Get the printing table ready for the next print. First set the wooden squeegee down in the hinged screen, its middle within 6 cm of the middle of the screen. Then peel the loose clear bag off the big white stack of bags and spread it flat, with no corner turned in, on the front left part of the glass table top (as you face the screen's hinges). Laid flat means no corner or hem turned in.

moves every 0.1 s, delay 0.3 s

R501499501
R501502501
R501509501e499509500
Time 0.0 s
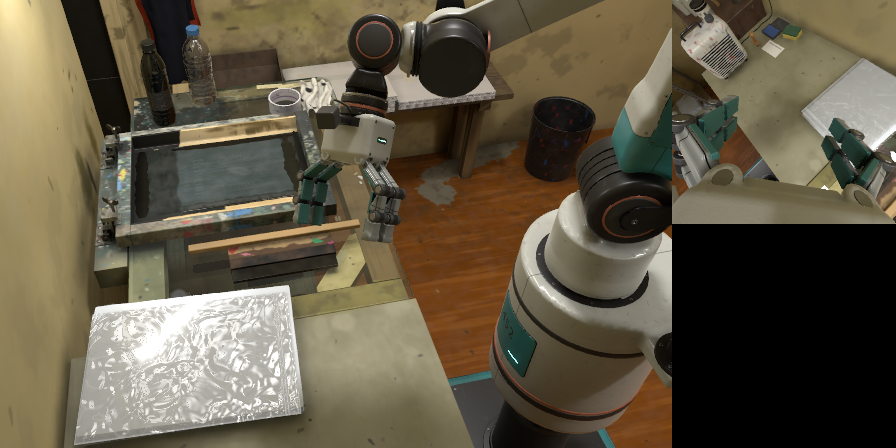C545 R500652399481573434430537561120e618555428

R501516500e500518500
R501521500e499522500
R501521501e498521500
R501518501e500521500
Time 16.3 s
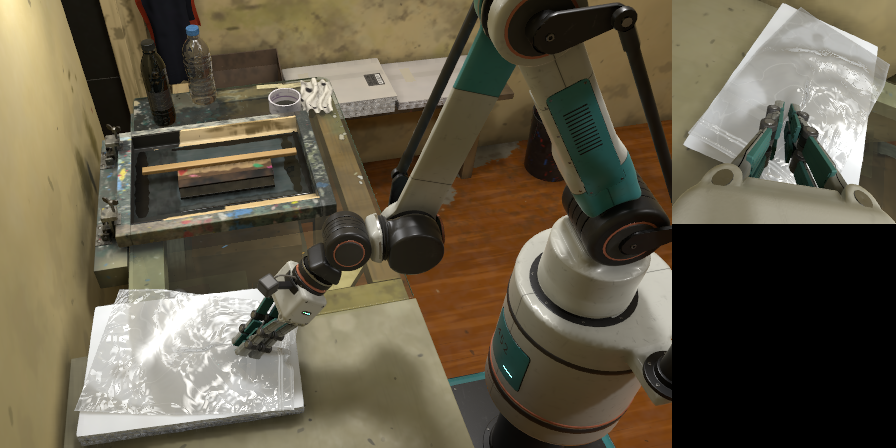C545 R463722403437574477465500594001e555583423

R502494501
R503489502
R506485505
R507485506
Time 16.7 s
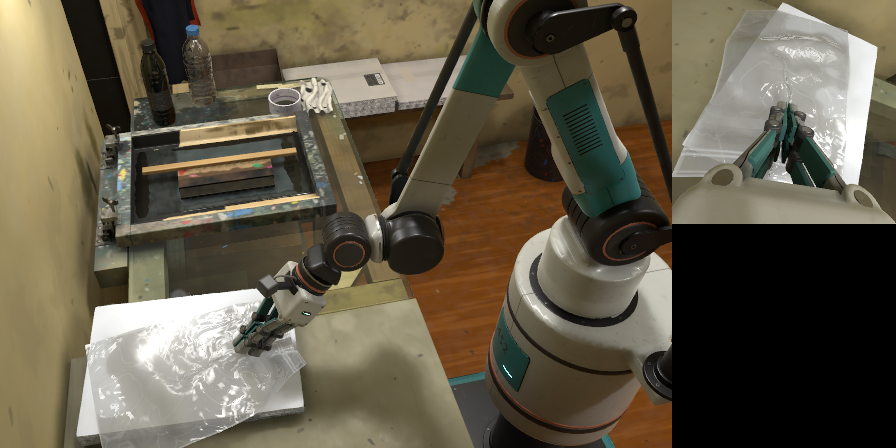C545 R463722403437574477465500594001e555583423

R505490504
R502496502
hold
hold
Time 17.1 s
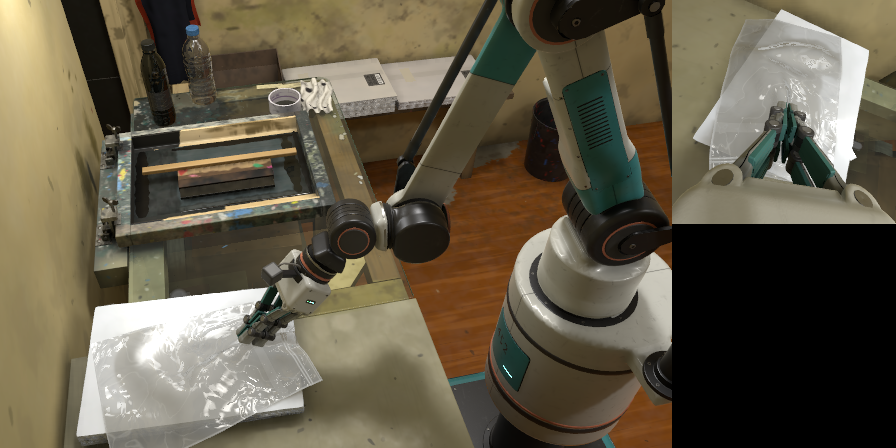C545 R465717405437574477465500594001e562579425

hold
hold
hold
hold
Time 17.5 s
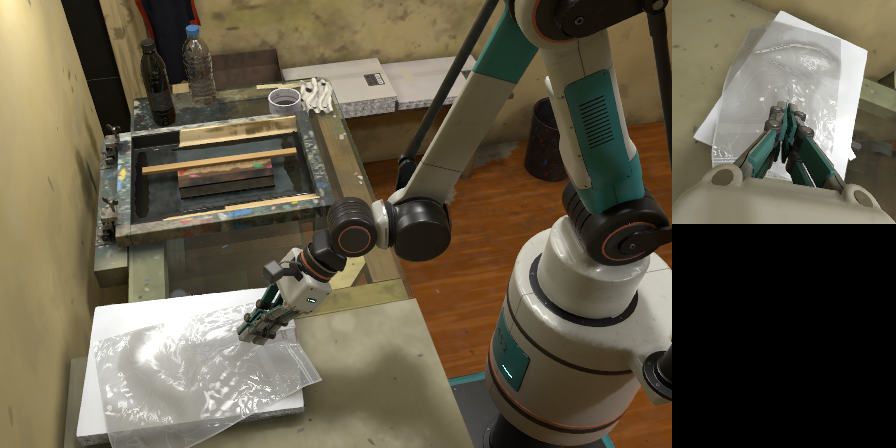C545 R465717405437574477465500594001e562579425

R506500511500501499500
R511501524500502498500
R516502534501502498500
R518503539501503498500
R519503541501503497500
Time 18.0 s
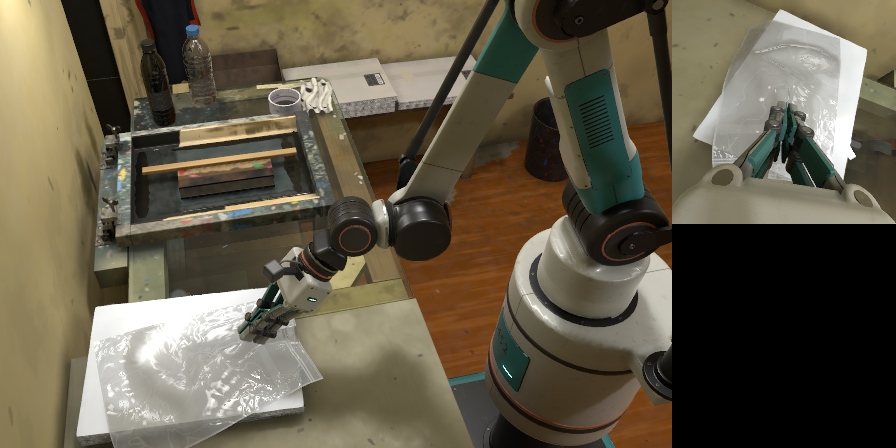C545 R466717407438575477466500594001e563579426

R519504540501503496500
R517505537502504496500
R515506534502504495500
R515507532502504494500
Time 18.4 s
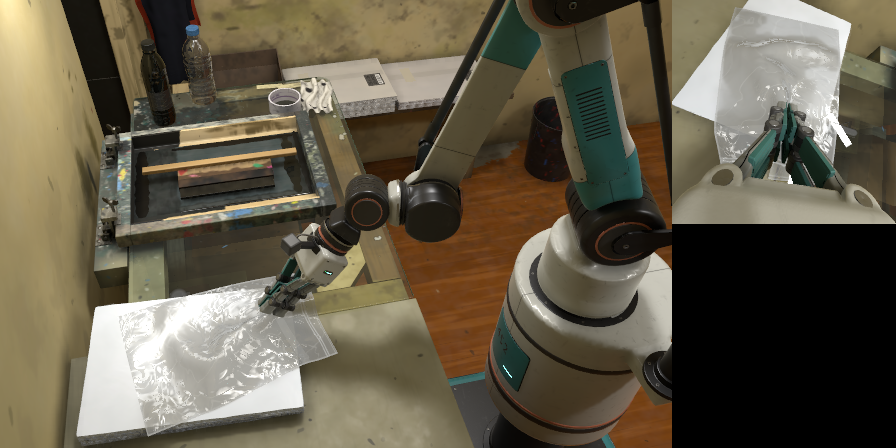C545 R475719425440577480469501595001e565577434

R514508531502504493500
R513508530502503493500
R513509530502503493500
R514508530502504493500
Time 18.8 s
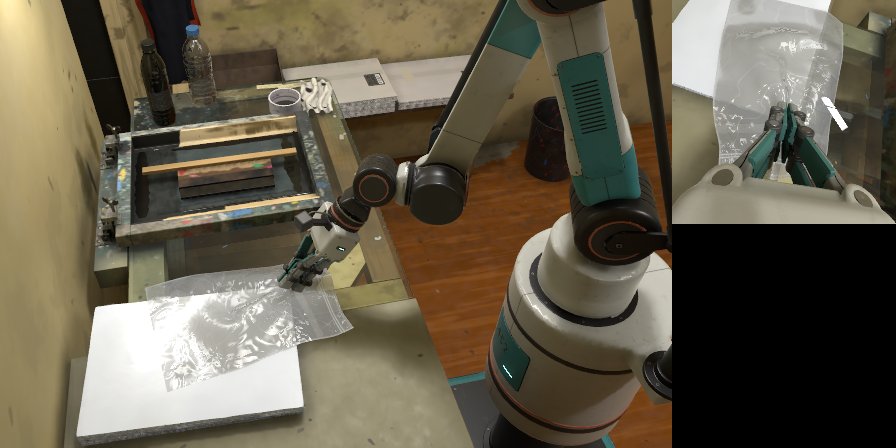C545 R481721438444581484474501597001e566577438

R514507530503504493500
R514506530502504494500
R514505530501505496500
R514504531501505497500
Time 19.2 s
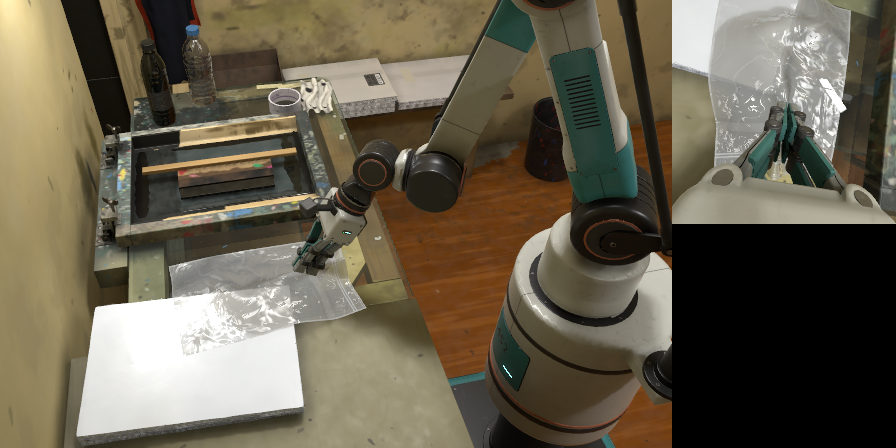C545 R486726452452587489479501598001e566578443

R514503530501505498500
R514502530501506498500
R514501530501506498500
R515501530501506498500
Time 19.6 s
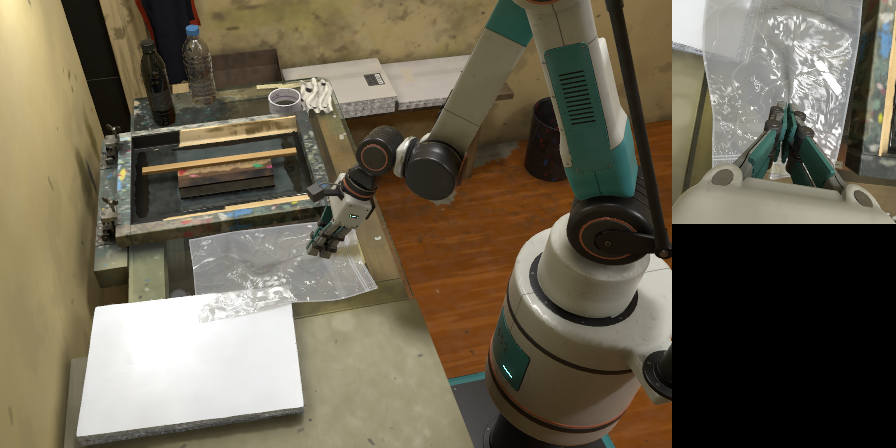C545 R492728465457590493486501599001e566579448

R515501529501506498500
R512501525501505499500
R509501519500503499500
R505500510500502499500
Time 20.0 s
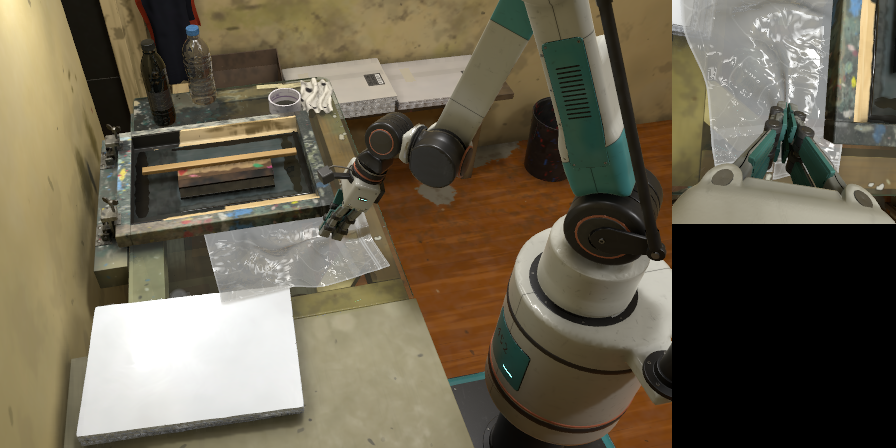C545 R499730479459591497494500600001e568579454

R502499503
hold
hold
hold
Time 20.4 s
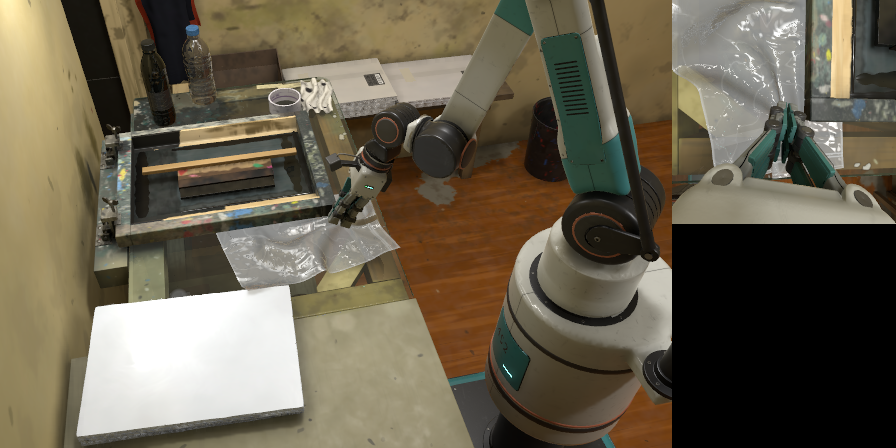C545 R502730488461592499499501600001e569580458

hold
R501499498
hold
R501498499
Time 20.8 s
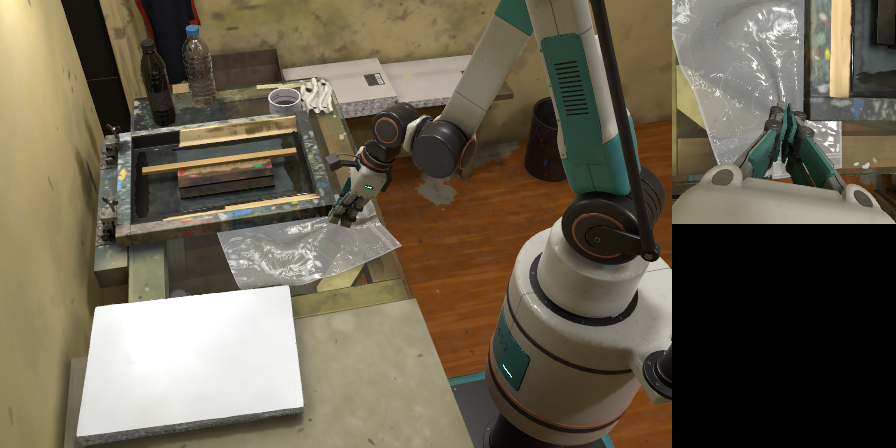C545 R502730488461592500500500600001e569580458

hold
hold
R500499499500504500500
R498499499500508500500
R497499499501512499500
